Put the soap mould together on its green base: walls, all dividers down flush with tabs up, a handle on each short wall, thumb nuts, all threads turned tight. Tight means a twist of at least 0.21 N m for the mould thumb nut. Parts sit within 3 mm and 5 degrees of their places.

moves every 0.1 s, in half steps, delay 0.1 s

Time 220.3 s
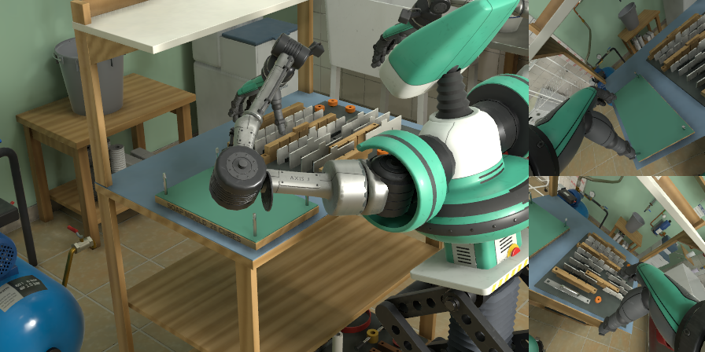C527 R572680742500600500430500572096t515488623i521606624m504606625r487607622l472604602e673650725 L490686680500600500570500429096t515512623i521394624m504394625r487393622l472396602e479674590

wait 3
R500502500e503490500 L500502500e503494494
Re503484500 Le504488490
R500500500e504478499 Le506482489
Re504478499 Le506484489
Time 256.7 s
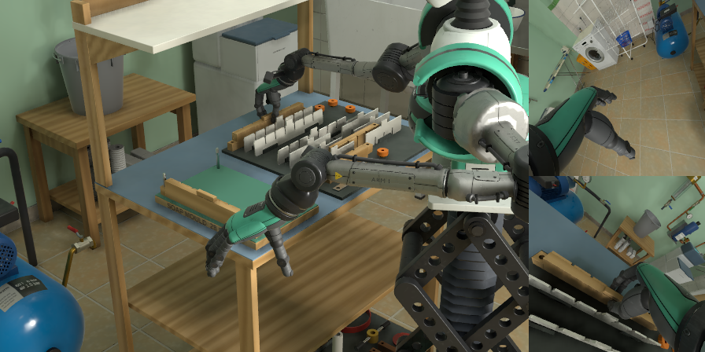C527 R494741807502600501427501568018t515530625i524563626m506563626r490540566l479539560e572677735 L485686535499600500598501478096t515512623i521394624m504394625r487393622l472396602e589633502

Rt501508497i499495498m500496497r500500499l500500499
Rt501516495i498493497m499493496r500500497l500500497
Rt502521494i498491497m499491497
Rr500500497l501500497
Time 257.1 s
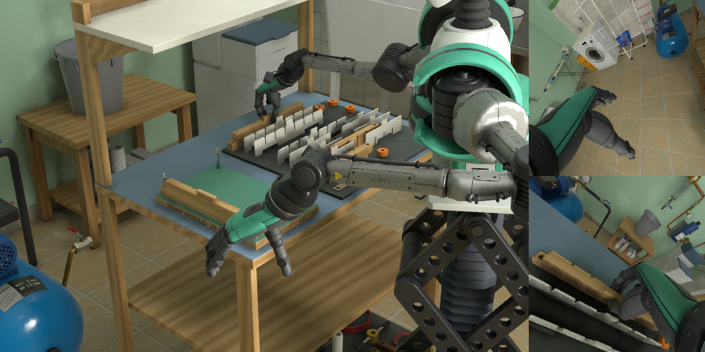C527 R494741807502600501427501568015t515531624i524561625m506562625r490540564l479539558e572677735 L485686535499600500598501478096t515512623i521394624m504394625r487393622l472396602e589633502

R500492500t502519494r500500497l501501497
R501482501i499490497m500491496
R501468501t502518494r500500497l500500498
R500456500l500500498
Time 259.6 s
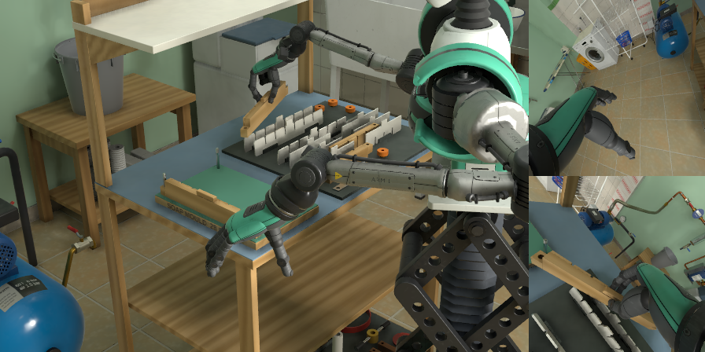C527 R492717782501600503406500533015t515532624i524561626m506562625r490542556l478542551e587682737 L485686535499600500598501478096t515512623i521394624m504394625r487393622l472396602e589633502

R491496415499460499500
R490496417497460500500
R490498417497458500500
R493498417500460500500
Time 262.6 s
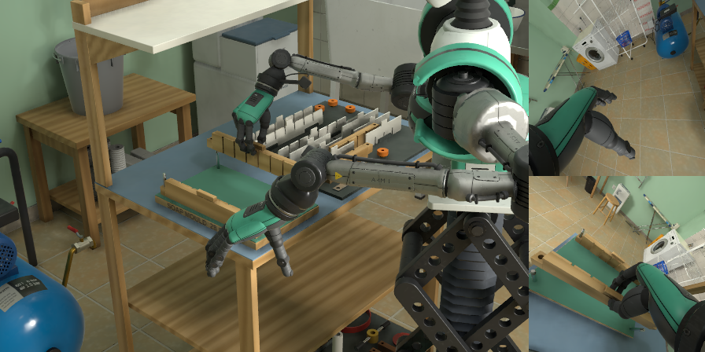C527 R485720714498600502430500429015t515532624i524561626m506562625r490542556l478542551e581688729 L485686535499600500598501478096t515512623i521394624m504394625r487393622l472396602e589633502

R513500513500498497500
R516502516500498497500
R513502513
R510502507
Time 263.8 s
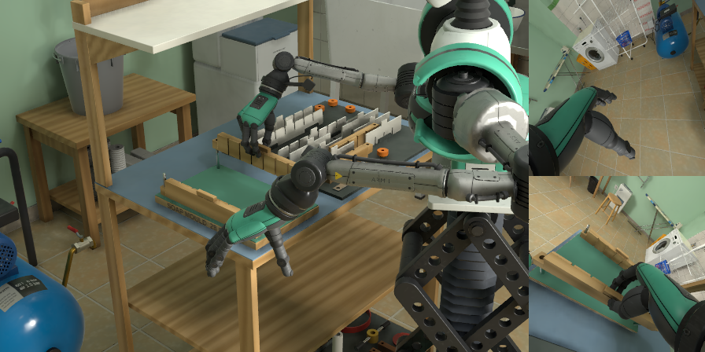C527 R488724717500600502431501428015t515532624i524561626m506562625r490543556l478542551e584688730 L485686535499600500598501478096t515512623i521394624m504394625r487393622l472396602e589633502

hold
R500500500
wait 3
R500486500
R500476500
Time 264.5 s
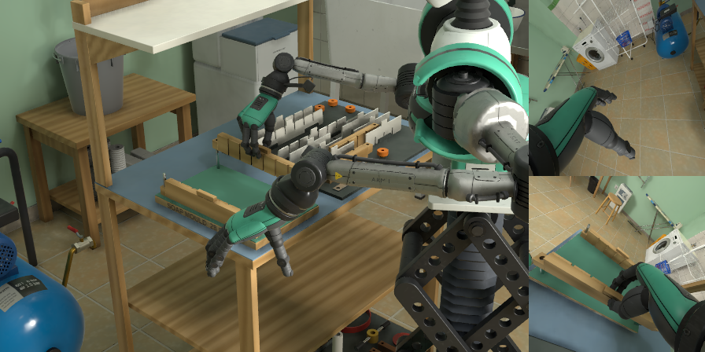C527 R488724717500600502431501428015t516532624i524561626m506562625r490543556l478542551e584688730 L485686535499600500598501478096t515512623i521394624m504394625r487393622l472396602e589633502

R500478500
hold
hold
hold
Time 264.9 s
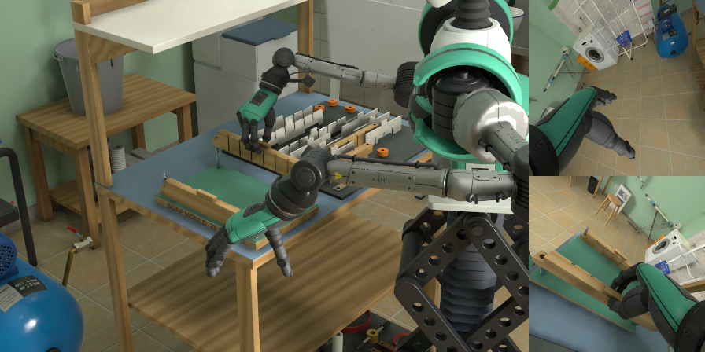C527 R488721717500600502431501428015t516532624i524561626m506562625r490543556l478542551e583687730 L485686535499600500598501478096t515512623i521394624m504394625r487393622l472396602e589633502

hold
R499498501497498500500t501518494m499492497
R499500501496496499500
R499502501
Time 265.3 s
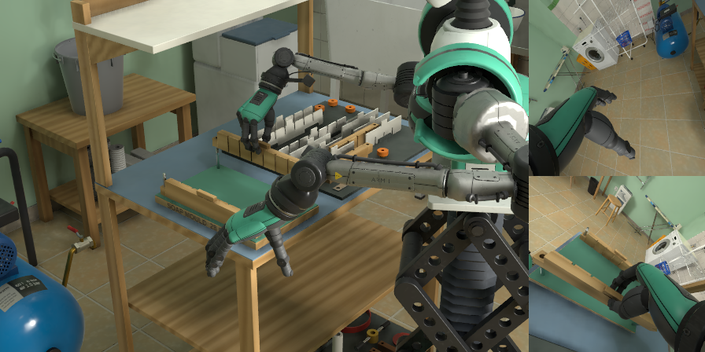C527 R488721717500600501432500427015t515532624i524561626m506562625r490543556l478542551e583687730 L485686535499600500598501478096t515512623i521394624m504394625r487393622l472396602e589633502

R500504500
R500504500
R501506499
R501508499
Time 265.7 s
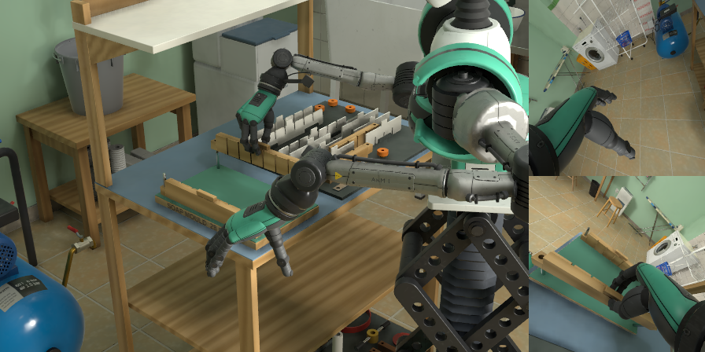C527 R487722717500600500432500426015t515532624i524561626m506562626r490543556l478542551e583687730 L485686535499600500598501478096t515512623i521394624m504394625r487393622l472396602e589633502

R500508500
R500508500
R500512500
hold
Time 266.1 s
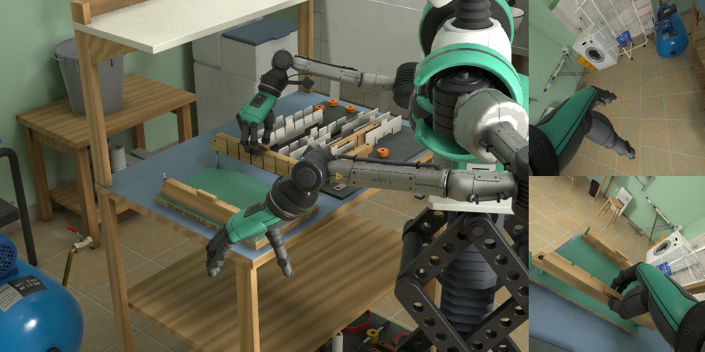C527 R487723717500600500432500426015t515532624i524561626m506562626r490543556l478542551e583688730 L485686535499600500598501478096t515512623i521394624m504394625r487393622l472396602e589633502

hold
hold
R501498501
R501488501
R500486500
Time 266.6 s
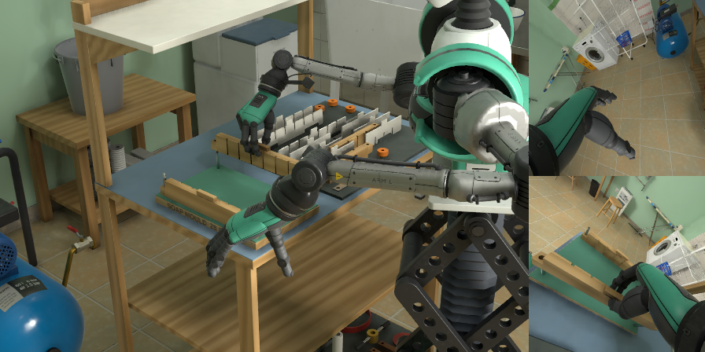C527 R488722717500600500432500426015t515532624i524561626m506562626r490543556l478542551e583688730 L485687535499600500598501478096t515512623i521394624m504394625r487393622l472396602e589633502

Rt502518494i498489496
hold
hold
hold
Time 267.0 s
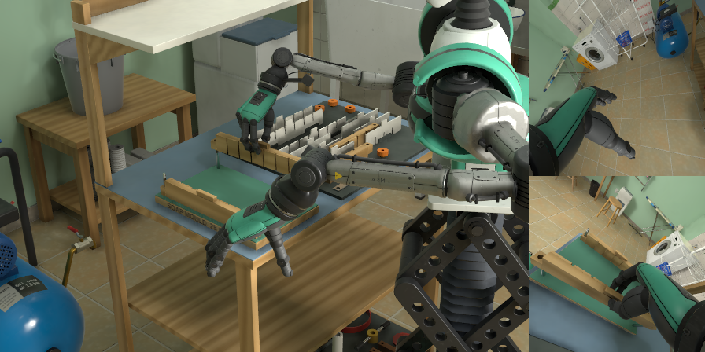C527 R487721717500600500432500426015t515532624i524561625m506562626r490543556l478542551e582687730 L485686535499600500598501478096t515512623i521394624m504394625r487393622l472396602e589633502

hold
R501498501501502504500
R501498501501504507500
R503500500
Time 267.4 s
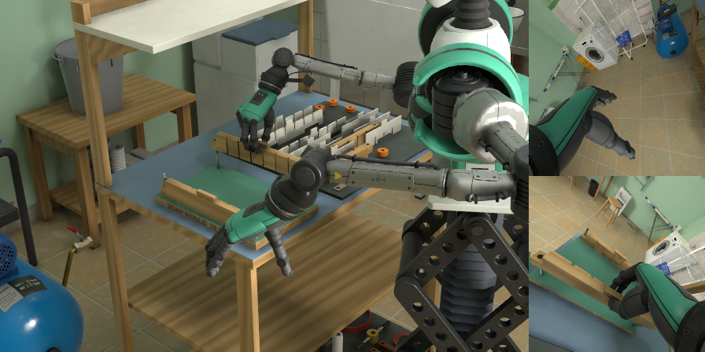C527 R487721717499600500432499427015t515532624i524561625m506562626r490543556l478542551e583687730 L485686535499600500598501478096t515512623i521394624m504394625r487393622l472396602e589633502

R501504499
R500506500
R499508499
R500508500
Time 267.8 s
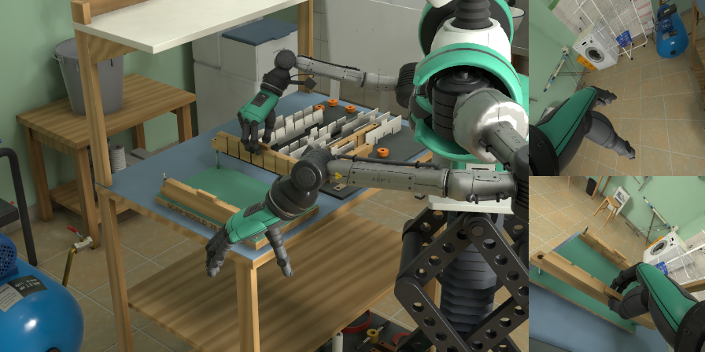C527 R488722717497600501431498428015t515532624i524561625m506562626r490543556l478542551e585688730 L485686535499600500598501478096t515512623i521394624m504394625r487393622l472396602e589633502

R501508499
R500506500
R500506500
hold
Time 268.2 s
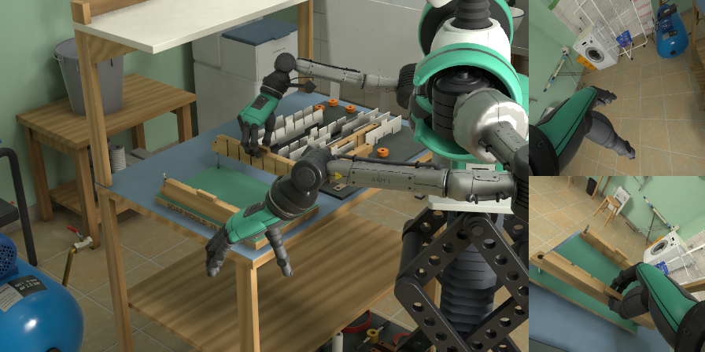C527 R487724717497600500431498428015t515532624i524561625m506562626r490543556l478542551e585688730 L485686535499600500598501478096t515512623i521394624m504394625r487393622l472396602e589633502

hold
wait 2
R501500499
R501504499
R499504499500502500500
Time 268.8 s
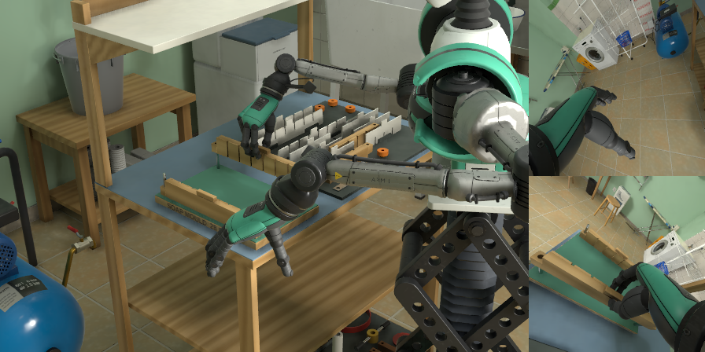C527 R488725717497600500431498428015t515532624i524561625m506562626r490543556l478542551e585689730 L485686535499600500598501478096t515512623i521394624m504394625r487393622l472396602e589633502

R496502499
R499500499
R504500501
R507500501
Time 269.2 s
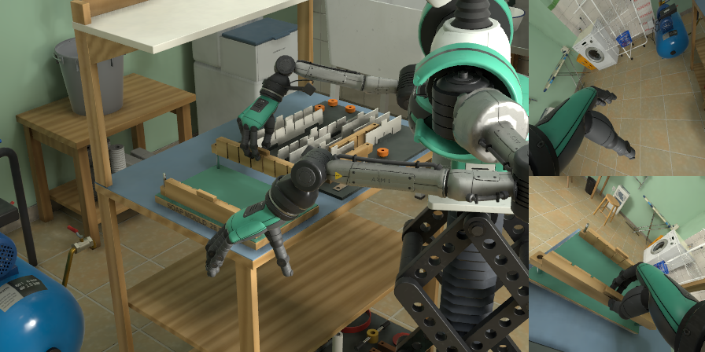C527 R487725717497600501430499428015t515532624i524561625m506562626r490543556l478542551e585689729 L485686535499600500598501478096t515512623i521394624m504394625r487393622l472396602e589633502

R507500501
R501500501
R497500500
R494500497
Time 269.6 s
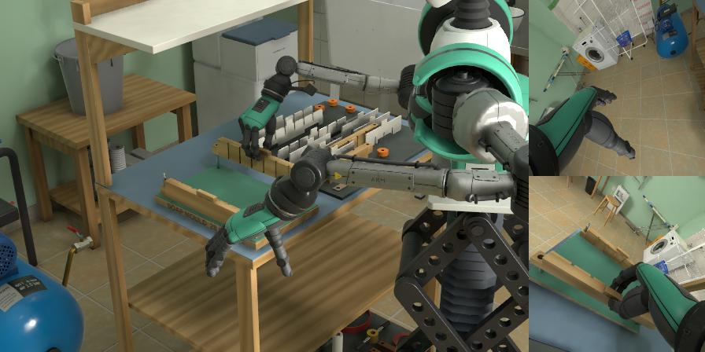C527 R488726717497600500430498428015t515532624i524561625m506562626r490543556l478542551e586689729 L485686535499600500598501478096t515512623i521394624m504394625r487393622l472396602e589633502

R494500497
R497500500
R504500501
R507502501
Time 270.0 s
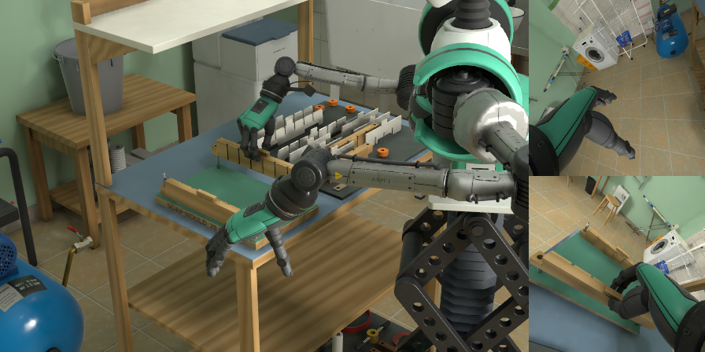C527 R487726717497600501430499428015t515532624i524561625m506562626r490543556l478542551e585689729 L485686535499600500598501478096t515512623i521394624m504394625r487393622l472396602e589633502

R507502501
R501500501
R497500500
R494502497
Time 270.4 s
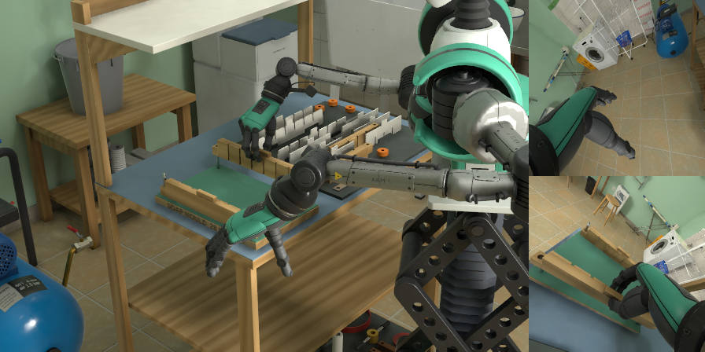C527 R488727717497600500430498428015t515532624i524561625m506562626r490543556l478542551e586689729 L485686535499600500598501478096t515512623i521394624m504394625r487393622l472396602e589633502

R494500497
R497498500
R503498500
R504498501
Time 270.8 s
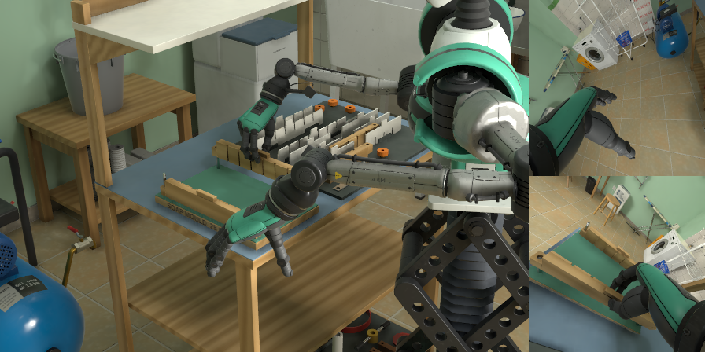C527 R487727717497600501430499428015t515532624i524561625m506562626r490543556l478542551e585689729 L485686535499600500598501478096t515512623i521394624m504394625r487393622l472396602e589633502

Ri497489496m500491496
hold
hold
R499512499501500501500
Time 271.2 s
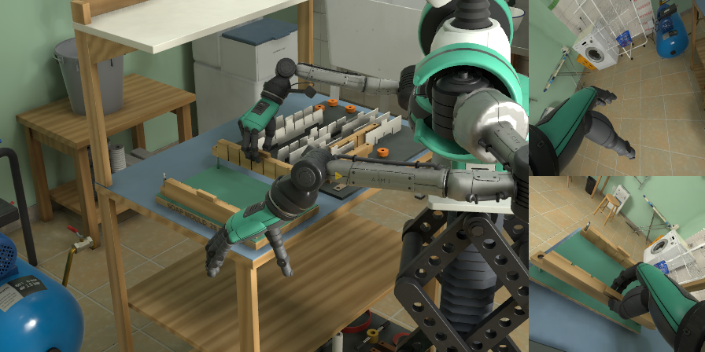C527 R488727717497600501430498428015t514532624i523561625m506562626r490543556l478542551e585689729 L485686535499600500598501478096t515512623i521394624m504394625r487393622l472396602e589633502

R497524500
R500532500
R500534500
R500534500
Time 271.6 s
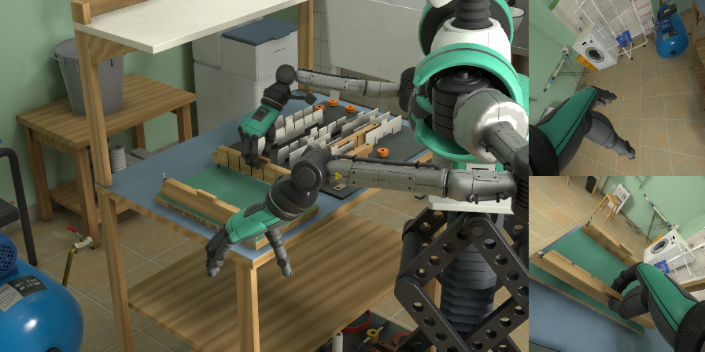C527 R488732717497600501430499428015t515532624i523561625m506562626r490543556l478542551e586690728 L485686535499600500598501478096t515512623i521394624m504394625r487393622l472396602e589633502

R500530500
R500516500
R500506500t502513496i499492497m500493497
Rt501505499i500497499m500498499
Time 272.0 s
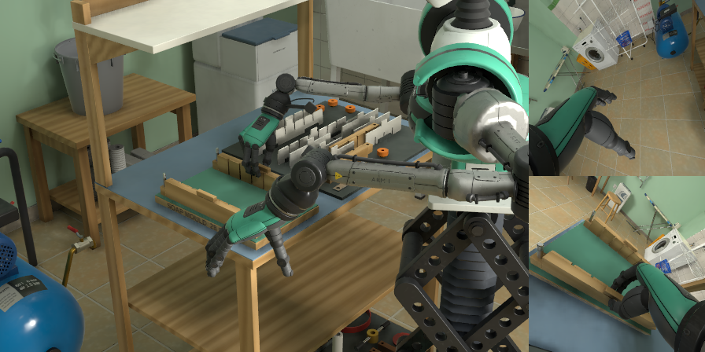C527 R488737717497600501431498428015t515532624i523561625m506562626r490543556l478542551e586691727 L485686535499600500598501478096t515512623i521394624m504394625r487393622l472396602e589633502

Rt500499500i500501500m500501500
Rt500499500i500501500m500501500
Rt500499500i500502500m500502500
Rt500498500i500502500m500502500
Rt500496500i499504500m500504500
R500500500t500497500
Ri500502500r500500503l500499501
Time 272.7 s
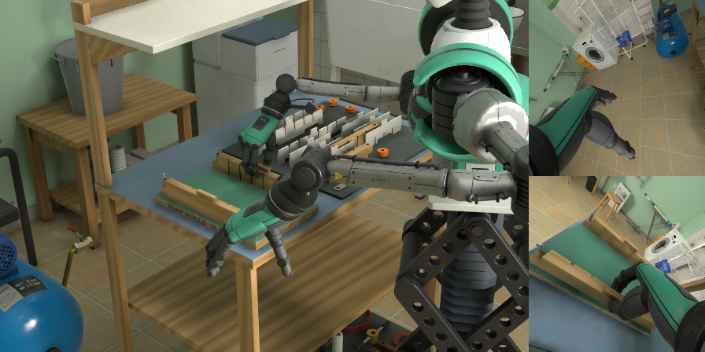C527 R488738717497600501430499428023t515528624i523565625m507566626r490543556l478542551e586691727 L485686535499600500598501478096t515512623i521394624m504394625r487393622l472396602e589633502

Ri501501500r500497506l501498505
Rr500499504l501499504
Ri501500500r500497504l500499503
Rr500498503l501498503
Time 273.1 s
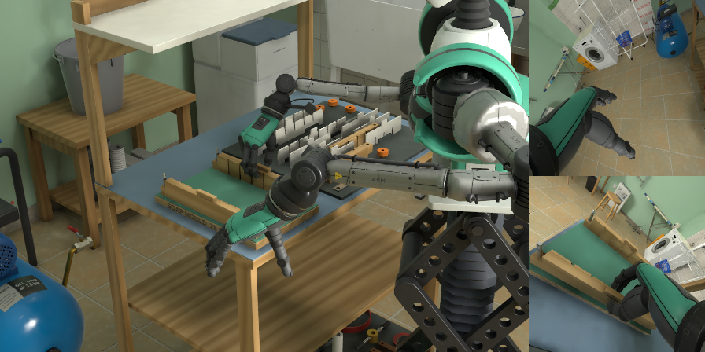C527 R488738717497600501430499428026t514526624i523567625m507568626r490541561l479540555e586691727 L485686535499600500598501478096t515512623i521394624m504394625r487393622l472396602e589633502

Rr500499503
Rl501500502
R500496500r500501502
R500478500l500500501
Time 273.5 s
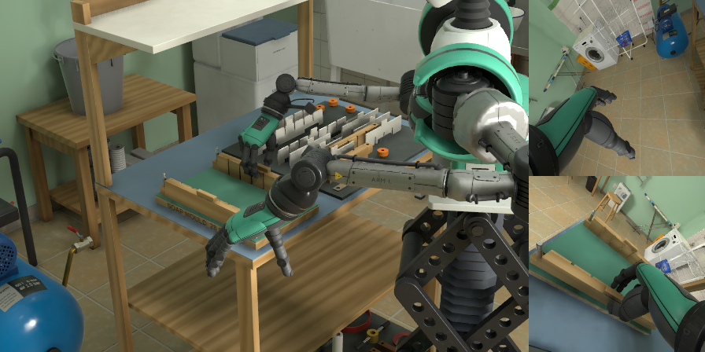C527 R488738717497600501430499428026t514526624i524567625m507568626r490540565l479538558e586691727 L485686535499600500598501478096t515512623i521394624m504394625r487393622l472396602e589633502

R501456501l500500501
R504444501500502500500
R507444501500504500500l500501501e503494508
R514458506500510500500
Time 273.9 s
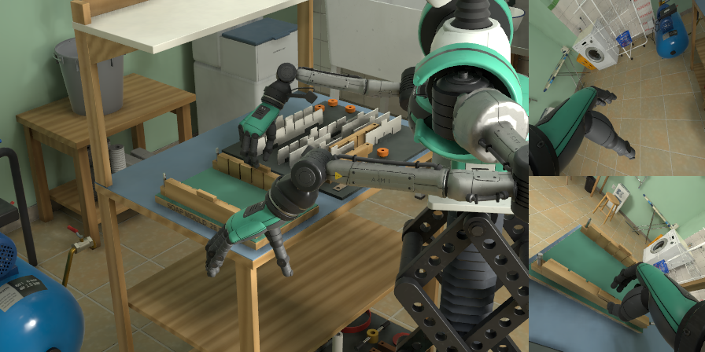C527 R488729717496600501430498429026t514526624i524567625m507568626r490540566l479539559e586690729 L485686535499600500598501478096t515512623i521394624m504394625r487393622l472396602e589633502

R520476508499516499500
R525490511499520499500
R530496513499524499500
R540496517501530499500
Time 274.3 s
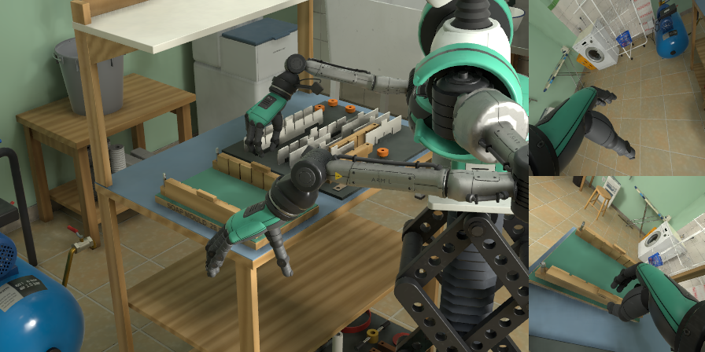C527 R492724719497600501422498438026t514526624i524567625m507568626r490540566l478539560e591690730 L485686535499600500598501478096t515512623i521394624m504394625r487393622l472396602e589633502

R545496520501536499500
R548496520499538499500
R548498520499538499500
R550498521499538499500
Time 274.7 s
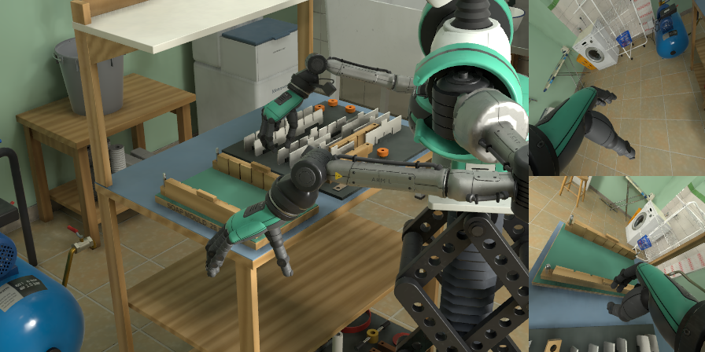C527 R501723723498600502409499460026t514526624i524567625m507568626r490540566l479539560e603690730 L485686535499600500598501478096t515512623i521394624m504394625r487393622l472396602e589633502

R548500523500538497500
R548502523501540499500e554510472
R548502520500540500500e552512465
R548504520499538499500e549512462
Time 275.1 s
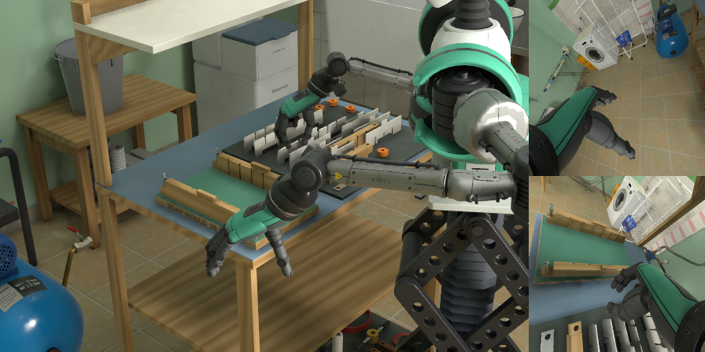C527 R512723728498600502401499487026t514526624i524567625m507568626r490540566l479539560e616691726 L485686535499600500598501478096t515512623i521394624m504394625r487393622l472396602e589633502

R550504521500538497500
R550508521500538497500
R548510520499540499500
R547512521499540499500
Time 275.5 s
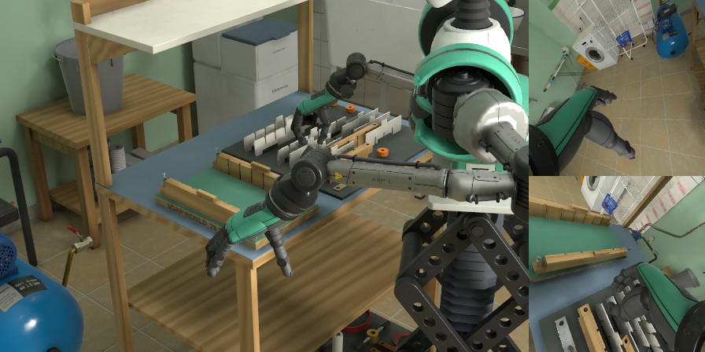C527 R522724732499600502401499515026t514526624i524567625m507568626r490540566l479539560e626693718 L485686535499600500598501478096t515512623i521394624m504394625r487393622l472396602e589633502

R548512523500538497500
R550512521500538497500
R550514521500538500500
R548514520500540500500
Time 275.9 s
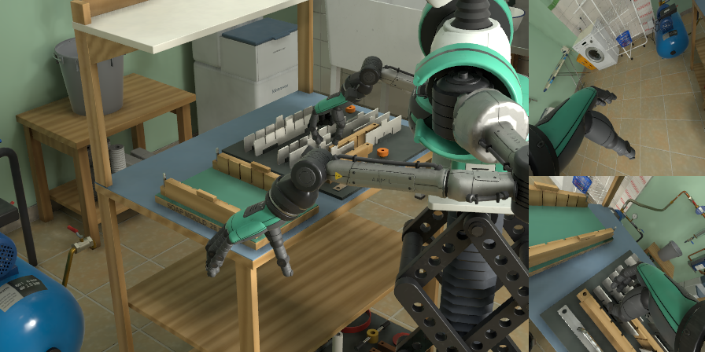C527 R532726736500600501409500542026t514526624i524567625m507568626r490540566l479539560e633695708 L485686535499600500598501478096t515512623i521394624m504394625r487393622l472396602e589633502

R547512521500538500500
R541510518500534497500
R534510514500526497500
R521510510500518500500
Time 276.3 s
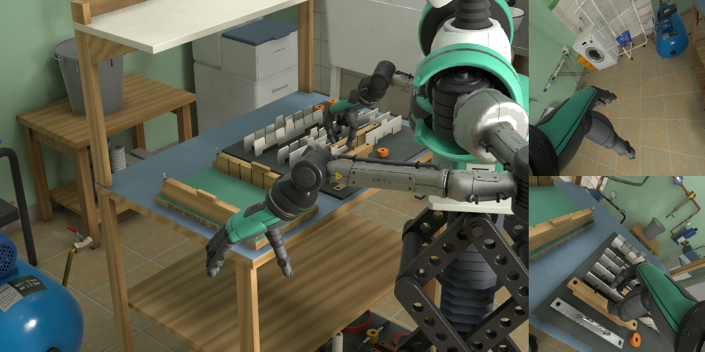C527 R541729740501600501423500564026t514526624i524567625m507568626r490540566l479539560e638696697 L485686535499600500598501478096t515512623i521394624m504394625r487393622l472396602e589633502

R513512507500512500500
R507508504
hold
R500500500
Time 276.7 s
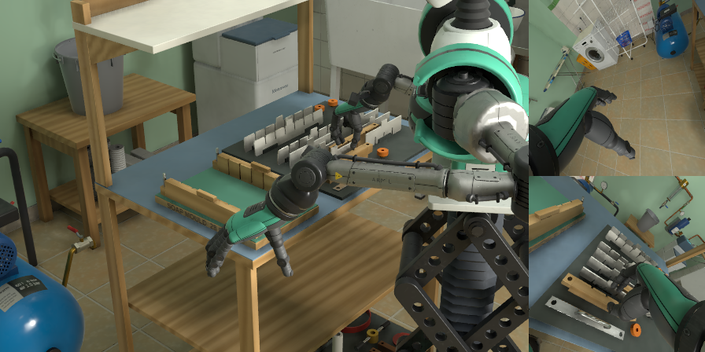C527 R544731742501600501428500569026t514526624i524567625m507568626r490540566l479539560e639696693 L485686535499600500598501478096t515512623i521394624m504394625r487393622l472396602e589633502

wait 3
R499520499
R499542496
R499550496
R500542500e506496506
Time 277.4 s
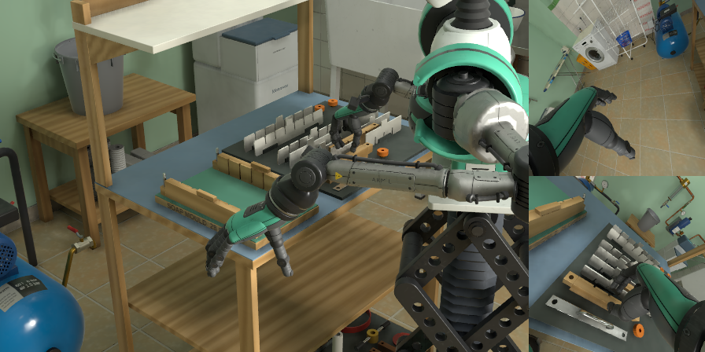C527 R544735741501600501427500569026t514526624i524567625m507568626r490540566l479539560e639696692 L485686535499600500598501478096t515512623i521394624m504394625r487393622l472396602e589633502

R500524500e507494513
Re504496507
R500500500500500500500
hold
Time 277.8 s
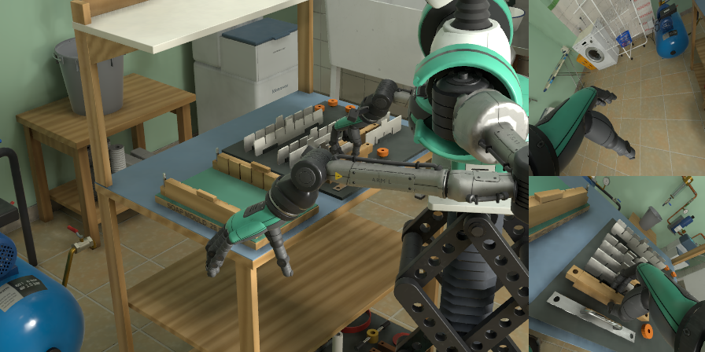C527 R544741741501600501427500569026t514526624i524567625m507568626r490540566l479539560e640696693 L485686535499600500598501478096t515512623i521394624m504394625r487393622l472396602e589633502

Rt501503500i500497500m500496500
Rt501505500i500495500m500494500
Ri500495500m500494499
Rt500504500i500495500m500494499
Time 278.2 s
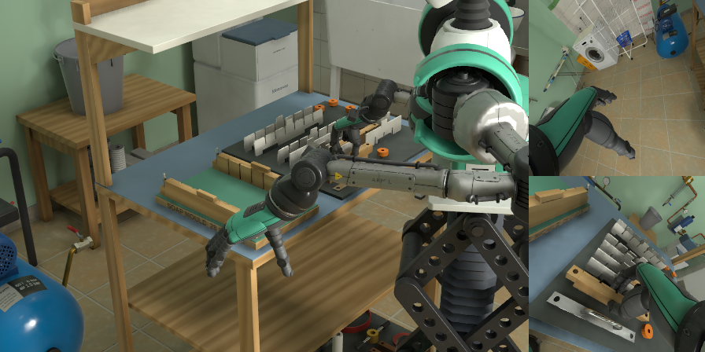C527 R544741741501600501427501569019t515529624i524564625m507563626r490540566l479539560e640696693 L485686535499600500598501478096t515512623i521394624m504394625r487393622l472396602e589633502

Rt500499500i500494500m500499500
Rt500504499i500498499m499498499
Rt501512497i499497498m499495498r500500498l500500498
Rt502519494i498494497m499493496r500500497l501500497
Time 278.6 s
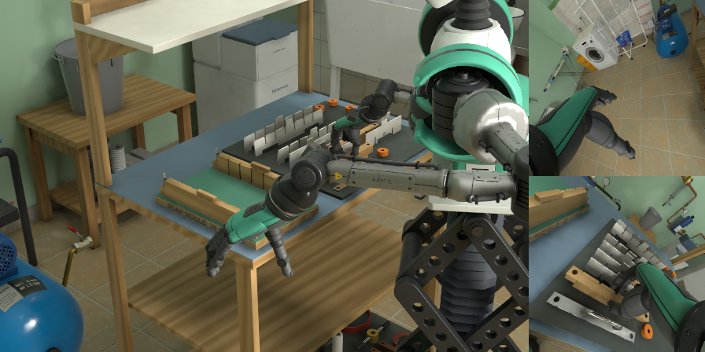C527 R544741741501600501427500569017t515529625i524561626m506561625r490540566l478539559e640696693 L485686535499600500598501478096t515512623i521394624m504394625r487393622l472396602e589633502

R500498500i498492497m500492496r500500497
R500488500m500491497r500500497l501501497
R500474500t501516495i499491497r500500497
R500462500r500500497l500500498
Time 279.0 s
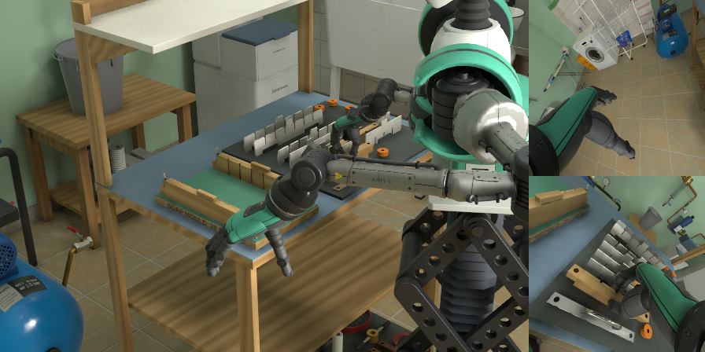C527 R544739741501600501427500569015t515531624i523561625m506561625r490540562l479540556e640696693 L485686535499600500598501478096t515512623i521394624m504394625r487393622l472396602e589633502

R500454500r500500497l500500498
R500456500
R500466500r500501497l500501498
R500480500
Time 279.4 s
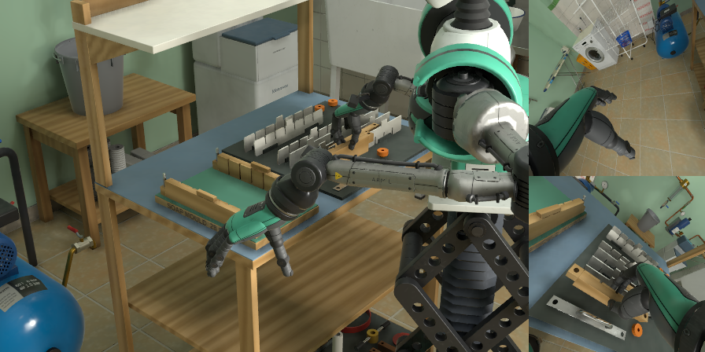C527 R544731741501600501428500569015t515531624i524561625m506561626r490540559l479540553e640695695 L485686535499600500598501478096t515512623i521394624m504394625r487393622l472396602e589633502

hold
Rr500501499l500501499
hold
R500496500
R499478499m499491496r499501499
R497456497
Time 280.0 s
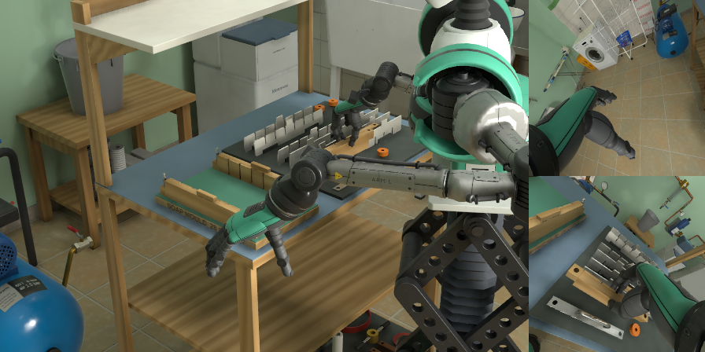C527 R544729741501600501428501569015t515531624i524561625m506561626r490542556l478542551e640695695 L485686535499600500598501478096t515512623i521394624m504394625r487393622l472396602e589633502

R489444486
R474448472
R456464453501498499500
R442480439
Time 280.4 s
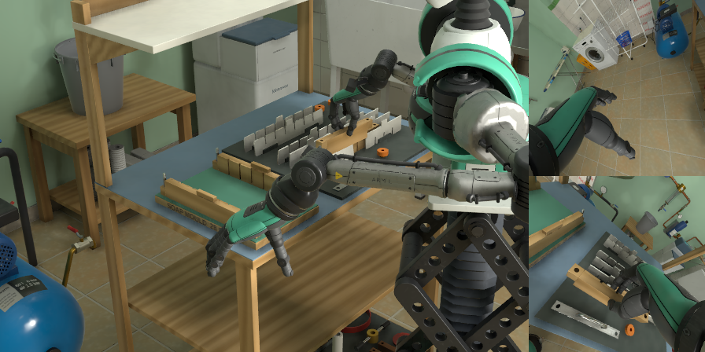C527 R541720738501600501428500569015t515531624i524561625m506561626r489542556l478542551e636697698 L485686535499600500598501478096t515512623i521394624m504394625r487393622l472396602e589633502

R431488425
R425490417
R423490410500498500500
R428494405
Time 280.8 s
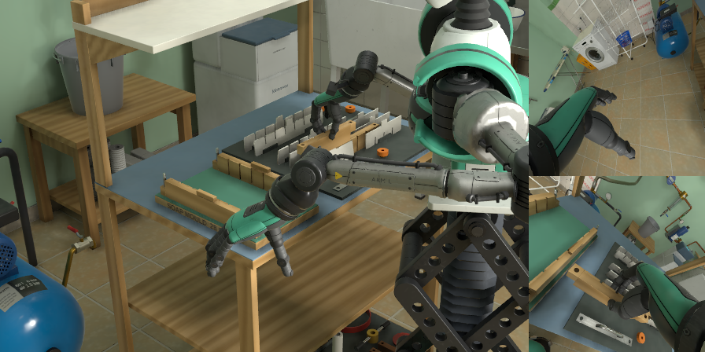C527 R528716724502600502427500568015t515531624i524561625m506561626r489542556l478542551e623702701 L485686535499600499598501478096t515512623i521394624m504394625r487393622l472396602e589633502

R433496403
R440500398499498499500
R446502393e429510472
R452504393500498500500e431502487
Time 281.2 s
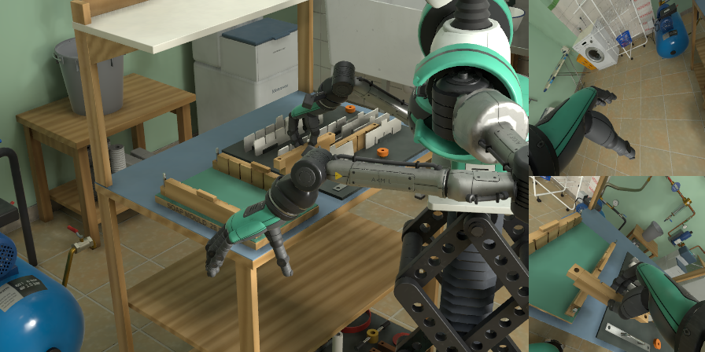C527 R514716703502600502426500568015t515531624i524561625m506561626r489542556l478542551e605707698 L485686535499600499598501478096t515512623i521394624m504394625r487393622l472396602e589633502

R457506395e436500485
R463510401t500516495i499492498r500501500
R470518417
R479530436
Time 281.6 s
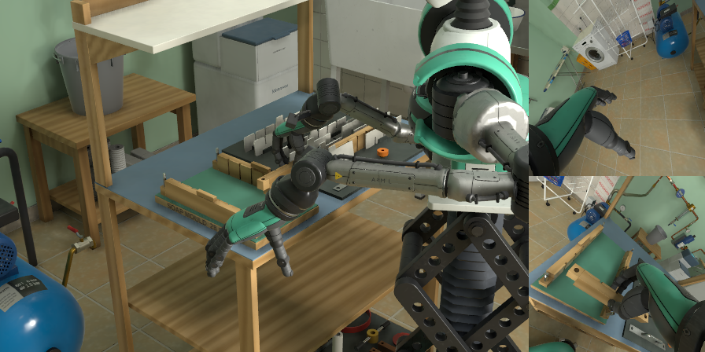C527 R504717682502600503426499567015t515531624i524561625m506561626r489542556l478542551e592707693 L485686535499600499598501478096t515512623i521394624m504394625r487393622l472396602e589633502

R487540462500498500500
R494542483
R500528497
hold
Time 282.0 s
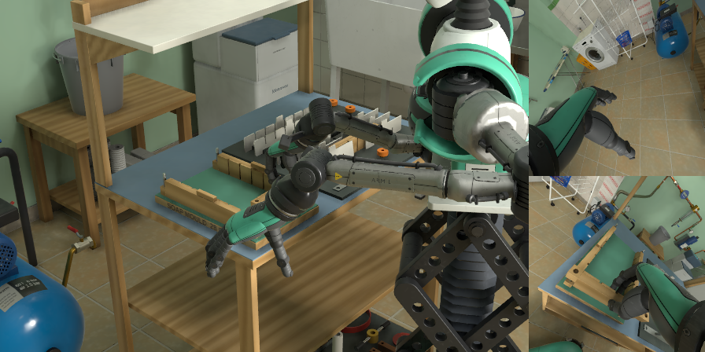C527 R501725672502600503425499567015t515531624i524561625m506561626r490543556l478542551e591708688 L485687535499600500598501478096t515512623i521394624m504394625r487393622l472396602e589633502

hold
R500498500
hold
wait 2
R496498507497502503500
